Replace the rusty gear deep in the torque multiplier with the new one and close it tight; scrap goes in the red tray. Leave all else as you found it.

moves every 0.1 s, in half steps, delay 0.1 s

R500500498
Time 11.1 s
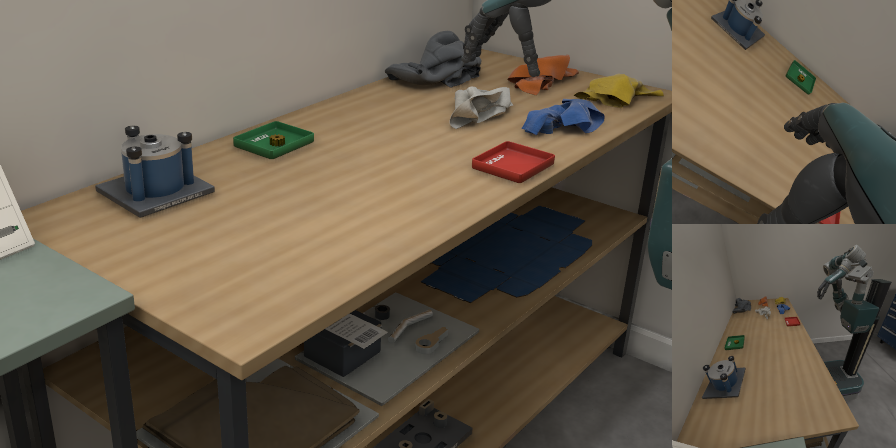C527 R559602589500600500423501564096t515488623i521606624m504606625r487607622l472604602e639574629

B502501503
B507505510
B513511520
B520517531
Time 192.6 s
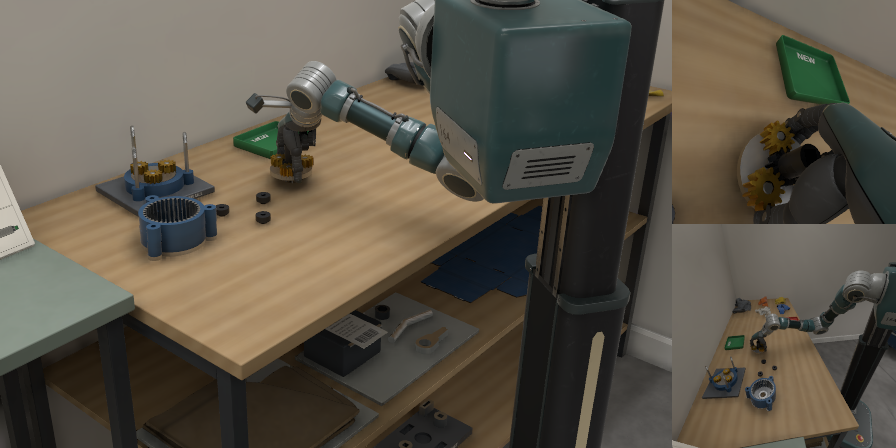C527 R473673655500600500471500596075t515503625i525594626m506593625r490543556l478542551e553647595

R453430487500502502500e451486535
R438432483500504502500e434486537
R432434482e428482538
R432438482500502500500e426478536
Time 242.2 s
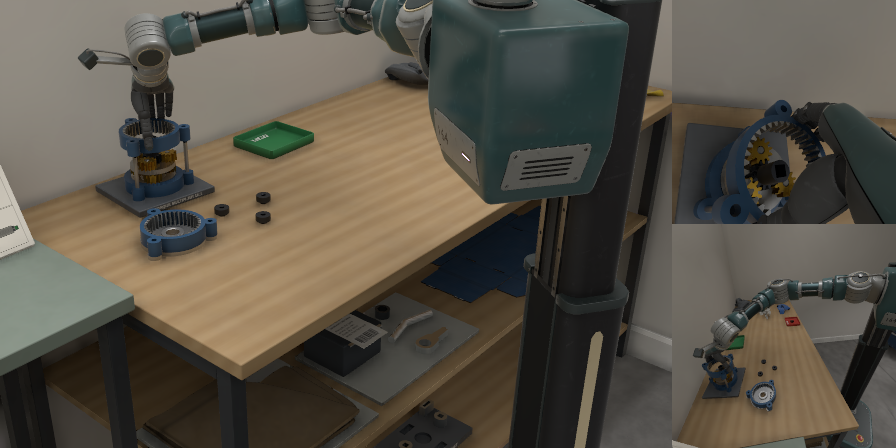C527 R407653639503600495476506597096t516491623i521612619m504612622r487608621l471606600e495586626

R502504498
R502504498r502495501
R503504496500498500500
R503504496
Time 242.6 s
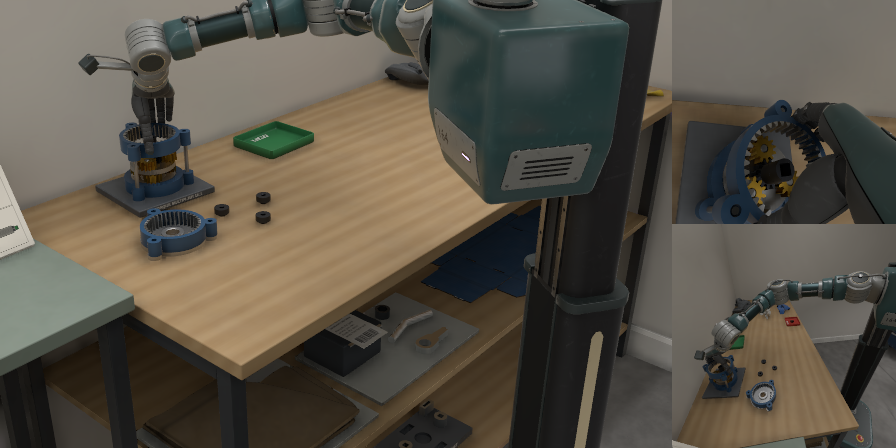C527 R407655639503600495476506597096t516491623i521612619m504612622r487608621l471606600e494587626

R503506496t499550498r503493502
R503506496
R503504496
R502504498r502496501
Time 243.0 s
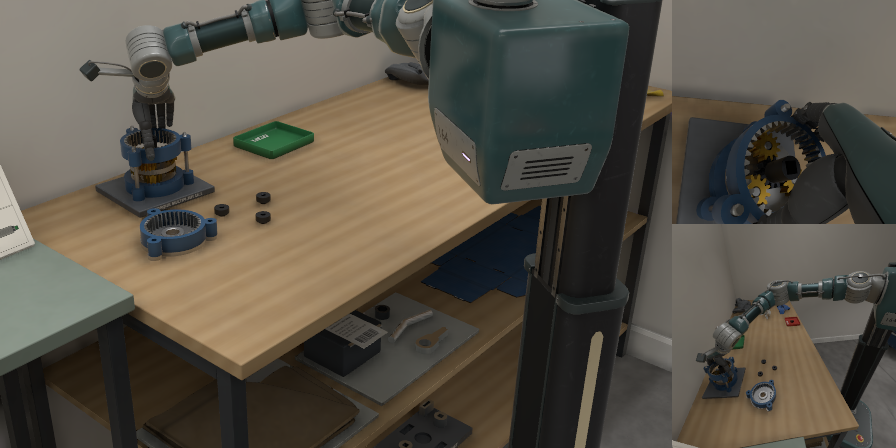C527 R407658639503600495475506597096t516491623i521612619m504612622r487608621l471606600e494587626

R502504498
R503506496
R501506496t499550498m502484501r502495501
R500504498500500500500
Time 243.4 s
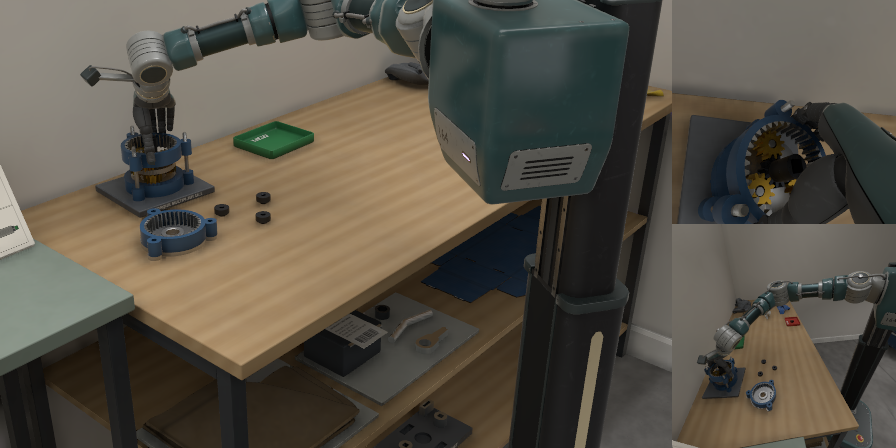C527 R407660639503600495475506597096t515491623i521612619m504613622r487608621l471606600e494588626

R500504498r502494502
R500504498r502492502
R502504498
R502504498r502496501
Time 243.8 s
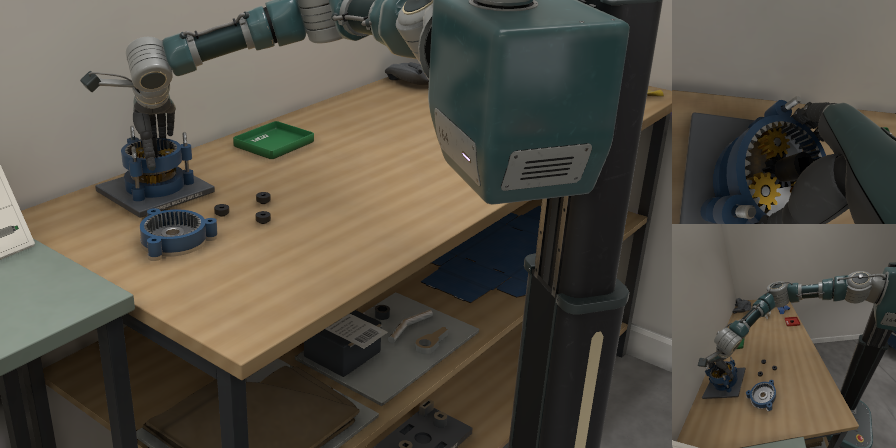C527 R407662639503600494476506597096t515491623i521612619m504613621r487608621l471606600e493589625

R502506498
R502506498r502495501
R502506498
R500504498t500549498r502493502
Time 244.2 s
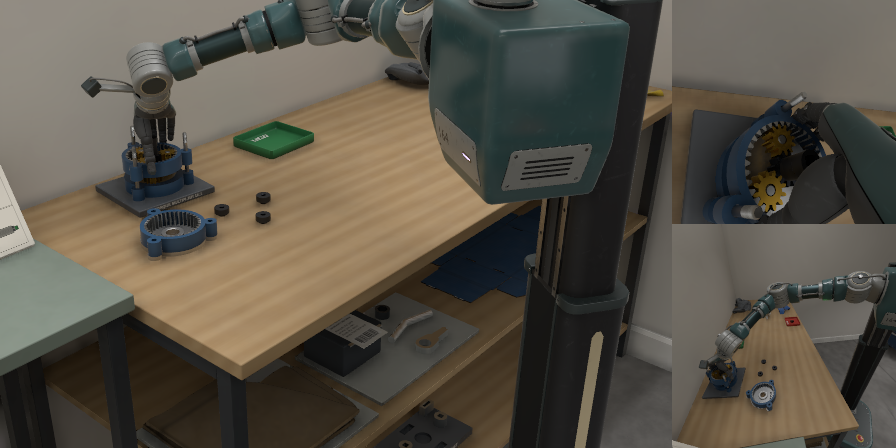C527 R407665639503600494476506597096t515491623i521612619m504613621r487609621l471606600e492590625

R500506498r502491502
R500508498
R501510496
R503506496
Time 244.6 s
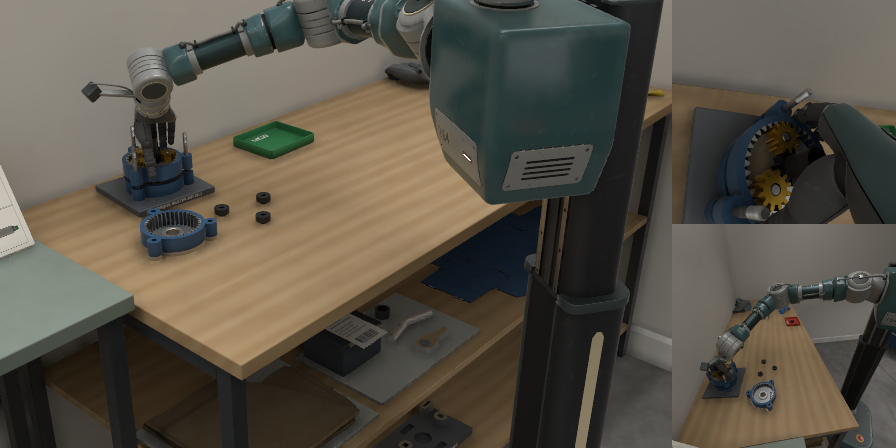C527 R407668639503600495476506597096t515491623i521612619m504612621r487608621l471606600e492591624

R502504498
R502504498
R502506498
hold
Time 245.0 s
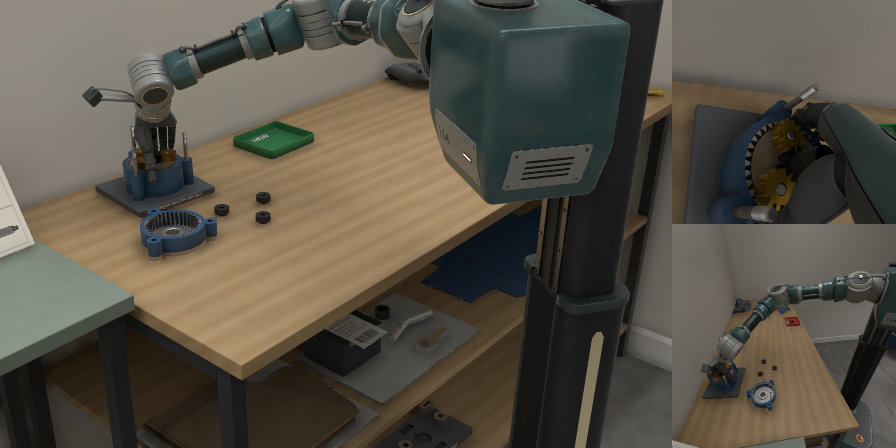C527 R407669639502600495476506597096t515491623i521612619m504612621r487608621l471606600e491592624

R502496498500500500500
hold
hold
R502496498
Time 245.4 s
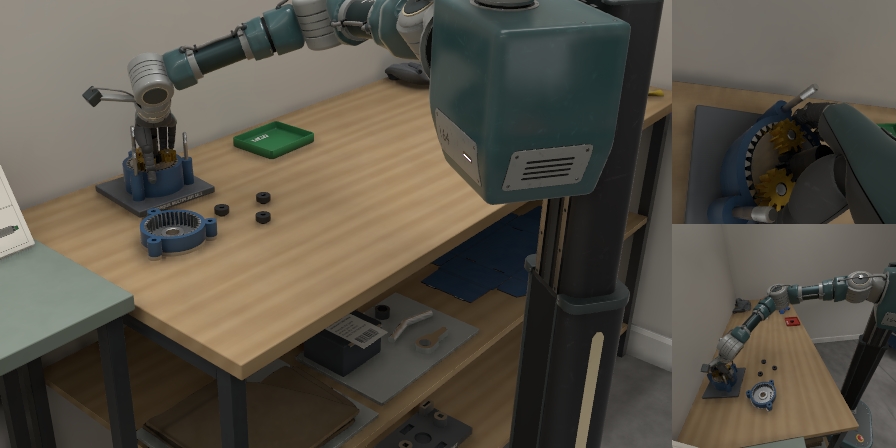C527 R407669639502600495477506597096t514491623i521612620m504612621r487608621l471606600e491592624

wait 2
R502494498500500500500
hold
Rt502549498m501485501r501491503
hold
R502498498t502547499i499473505m501487501r501492502
Rt498518503i499489504m501495501r501497501
Rt500499500i500501500m500501500r500500499
Rt500499500i500501499m500501499r500501499l500501499
Rt500499500i500501499m500502499r500502498l500502498
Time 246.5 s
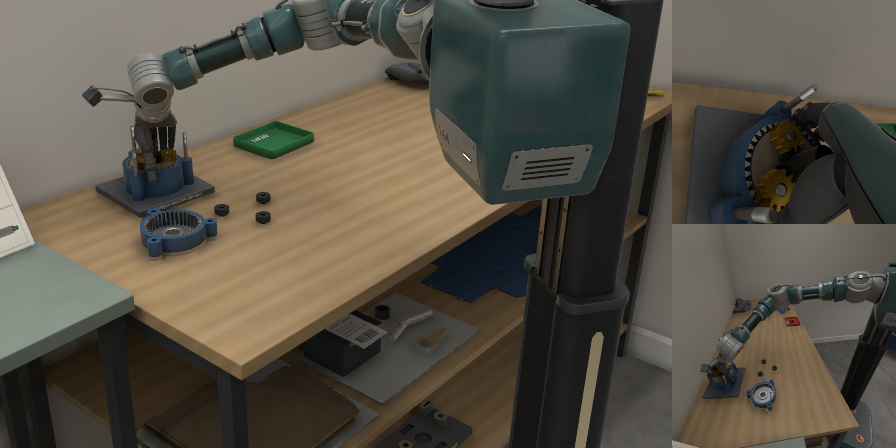C527 R407669639502600495477506597096t514488623i521614619m504614621r487609621l471606600e491592624

Ri500502498m500502498r500503498l500503498
Rt500497500i500504497m500504497r501505497l500505497
Rt501489495i500513491m500510493r500509494l500509493
Rt501483491i500513491m500514490r500513491l499511491
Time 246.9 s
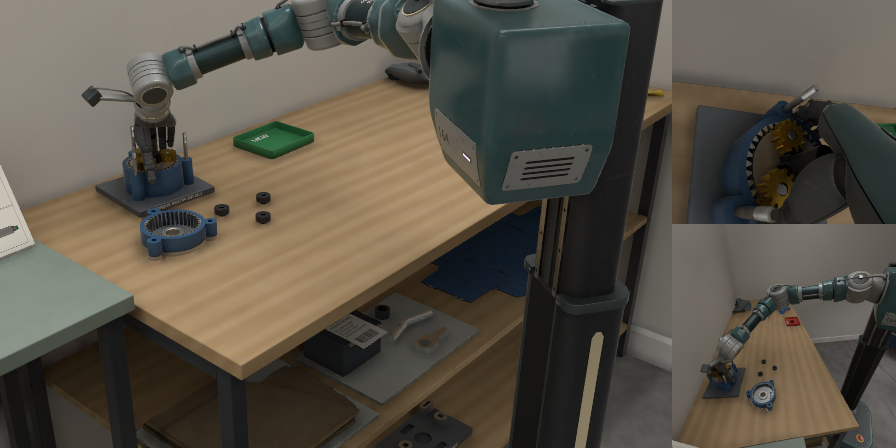C527 R407669639502600494477506597096t514485622i521617616m504617618r487613618l471611597e491592624

Rt501483488l499509491
Rt499489491i500504496r500508494l499506494
Rt499496495
R504496499t500499499i500501499m500499501
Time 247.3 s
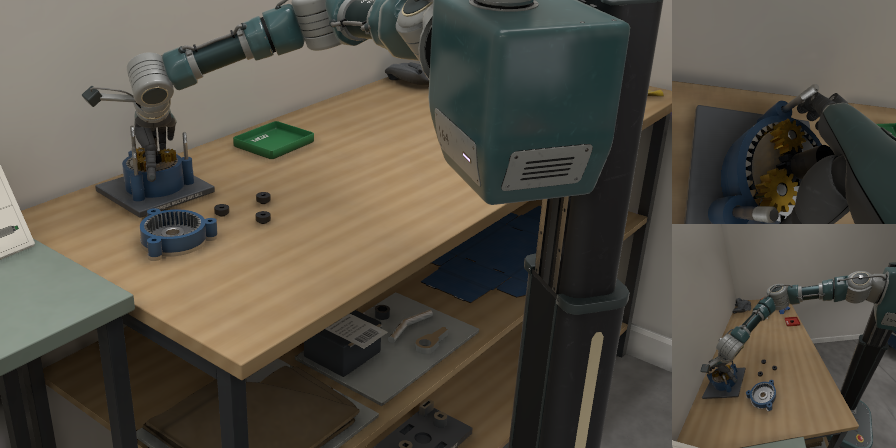C527 R407669639502600494477506597096t515467610i521629607m504630609r487626609l470622587e491592624

R502482498500498500500i500500501m500497503
R503464496i500498502
R503440496i500496503
R502418498
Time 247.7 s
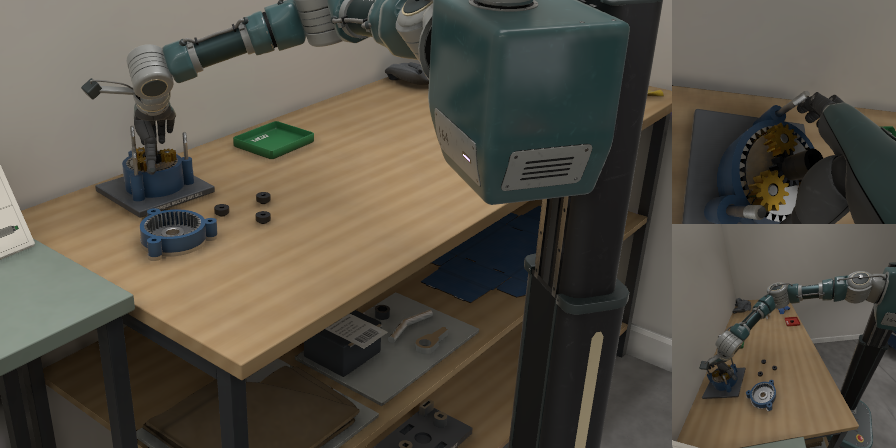C527 R407664639502600495476506597096t515467610i521629608m504627611r487627608l470622587e492590625

R502414498
R503424496
R502454498
R502482498
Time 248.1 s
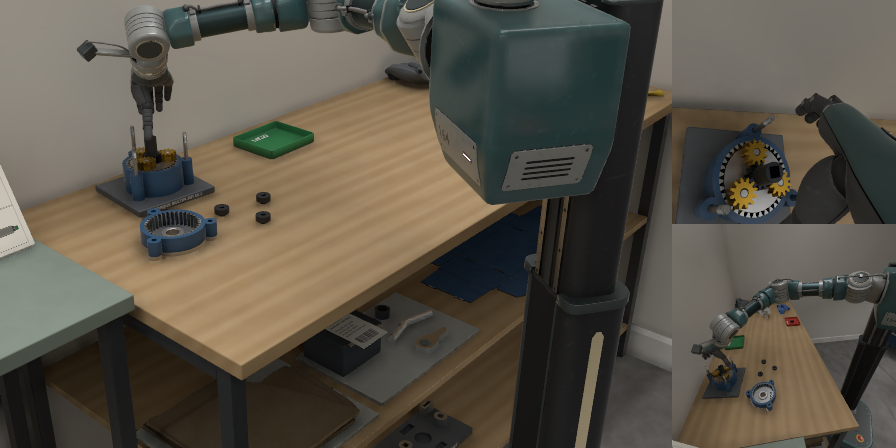C527 R407647639502600495476506597096t515467610i521626610m504627612r487627608l470622587e495586627

hold
hold
R512498471e500490500
R522496441500502500500
R532496416
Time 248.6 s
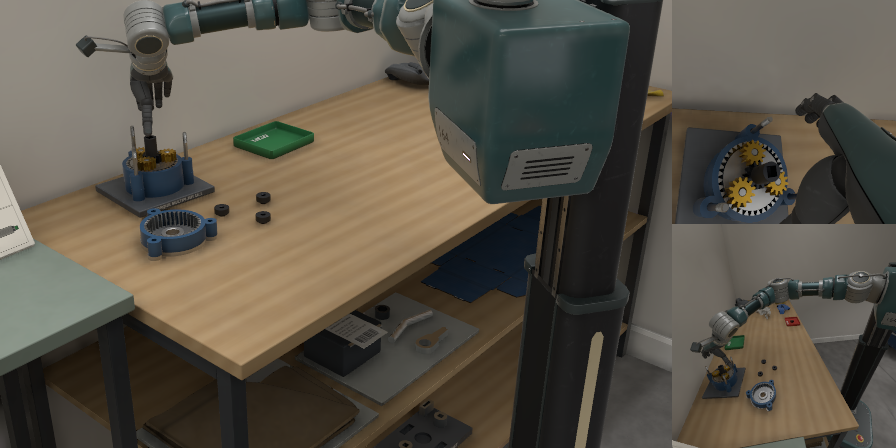C527 R407647637502600494476506597096t515467610i521626610m504627612r487627608l470622587e495585627

R538498402498502500500
R539498396
R539502394498502500500
R536514398498502500500
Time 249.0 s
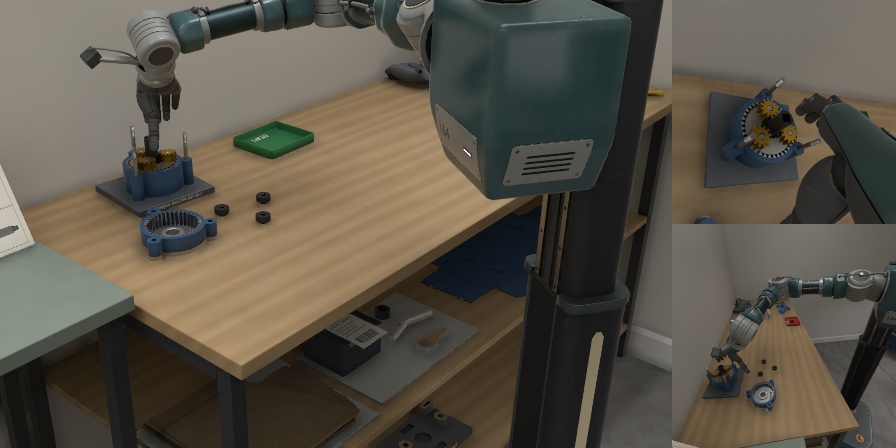C527 R415646617502600494477506597096t515467610i521626610m504627612r487627608l470622587e496584627

R534532404496502499500
R530556415
R526570429498502500500
R520566444
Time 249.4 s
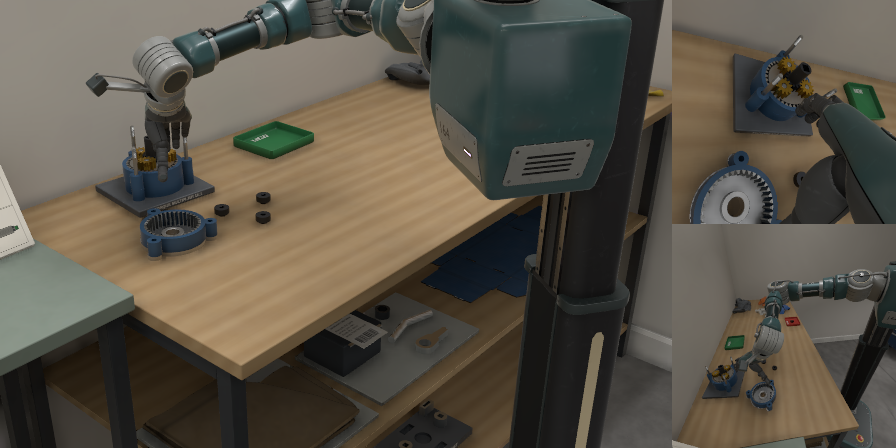C527 R422654597502600492479508597096t515467610i521626610m504627612r487627608l470622587e492589625

R516552458e482520485
R511528477
hold
hold
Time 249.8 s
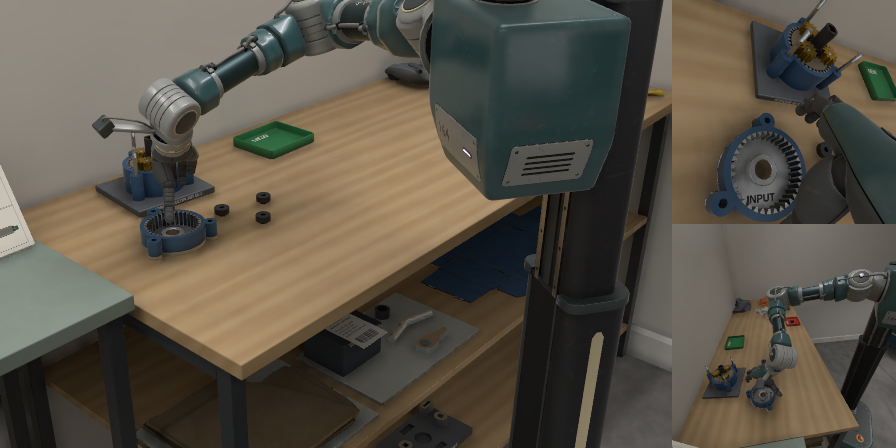C527 R425665588501600492479508597096t515467610i521626610m504627612r487627608l470622587e488593622

hold
R502518498
R502538498500502500500
R502550498
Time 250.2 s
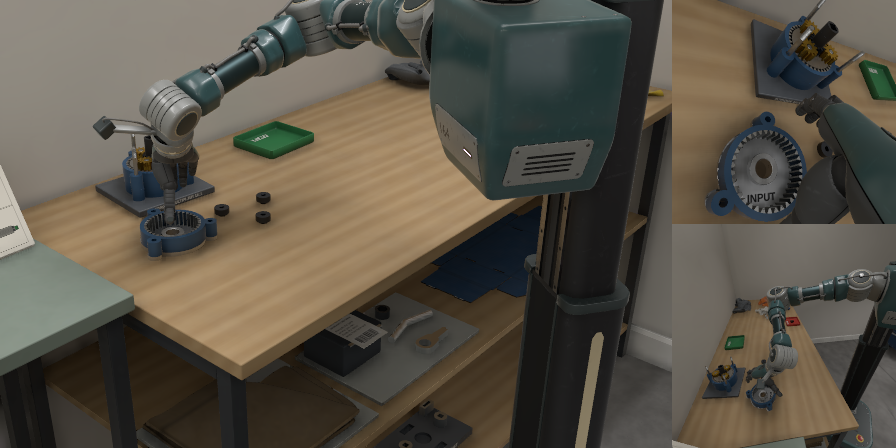C527 R425666588502600492479508597096t515467610i521626610m504627612r487627608l470622587e488594621

R502548500
R502538498
R502524498
R502510498
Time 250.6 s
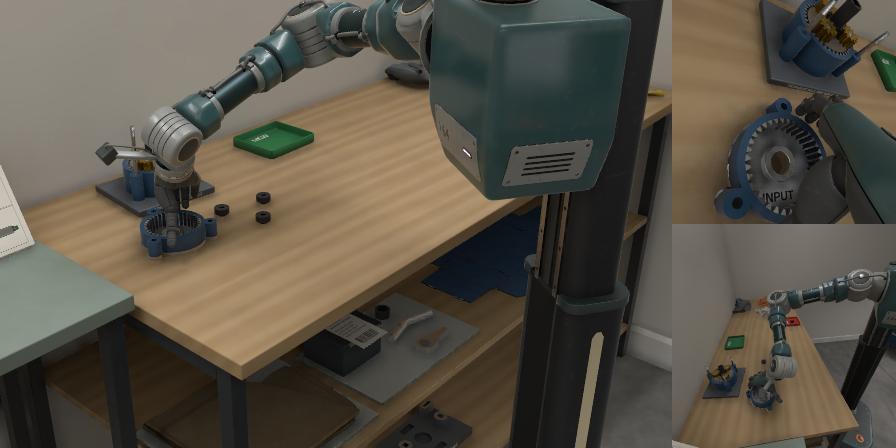C527 R425677588502600492480509598096t515467610i521626610m504627612r487627608l470622587e487598620

R502502498
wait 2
Rt500505503i500496503m500494504r500495504l502495505
hold
Rt500504503i500497503m500495504r500495504l501496504
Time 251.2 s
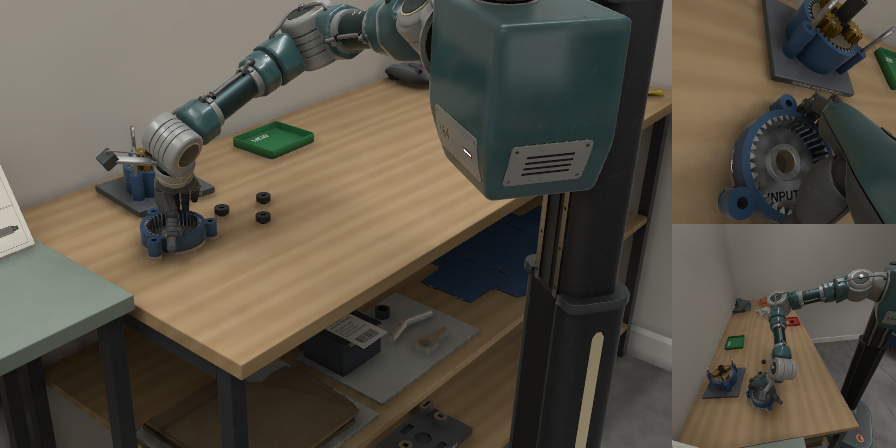C527 R425678588502600492480509598096t515467610i521626610m504627612r487627608l470622587e487599619

Ri500497503m500495504r500495504l500497503
Rt500501501i500497503m500495504r500495504l500497503
Rt500502501i500501499m500495504r500495504l500497503
Rt500503501m500500499r500495504l500496503
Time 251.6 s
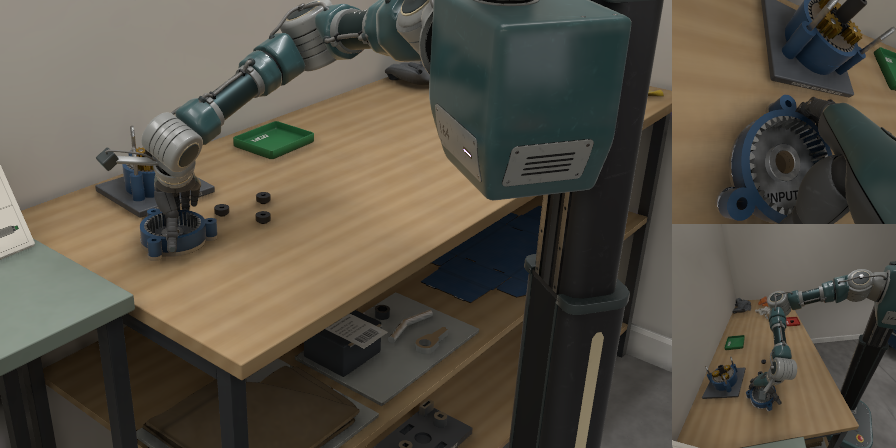C527 R425678588502600492480508598096t515472614i521622614m504620618r487619614l471616593e487599619

Rt500504502r500494503l500495504
Rt500504503r500493504l500495504
Rt500504503r500498501l500495504
Rl500495504
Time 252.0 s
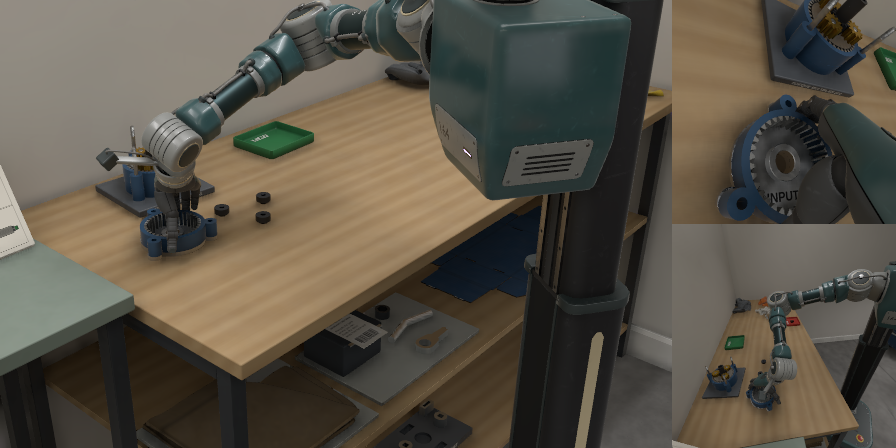C527 R425678588502600492480508598096t515476616i521623612m504620617r487615617l471611597e487599619

Rt500503501l500495503
Rt500502501l501495503
Rt500502501
Rl500502499
